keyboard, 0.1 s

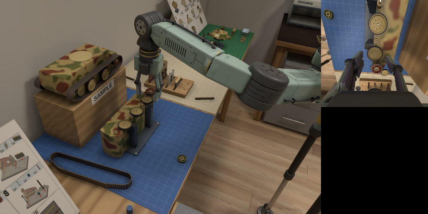R -20 527 737, 0 100 0, -94 0 35, 60. Base. Camera 667, 3 63 78, 100 -4 0

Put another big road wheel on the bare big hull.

> d9 r4 w17
